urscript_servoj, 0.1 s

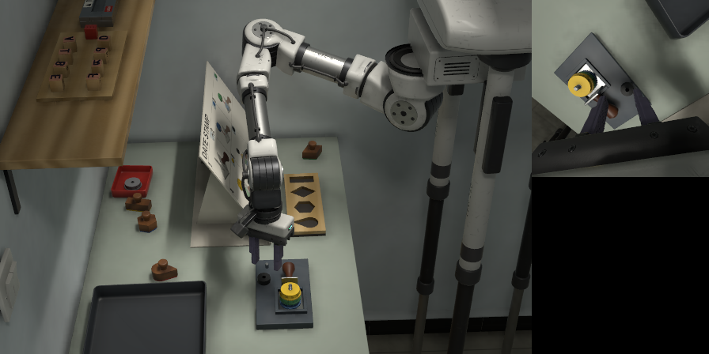R joints 33 103 -103 127 92 -68 -147, 579 196 91, 2 7 -100, 87 -50 -2, 42. Torso joints 669. Base. Camera 638 1568 1351, -4 -80 -60, -100 7 -3
servoj([0.5757, 1.7965, -1.7935, 2.2217, 1.5986, -1.1943, -2.5672])
rq_move(157)
set_torso([0.669])
set_base([0.000, 0.000, 0.0000])

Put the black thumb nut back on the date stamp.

servoj([0.5648, 1.8026, -1.8038, 2.1876, 1.6310, -1.2333, -2.5861])
rq_move(158)
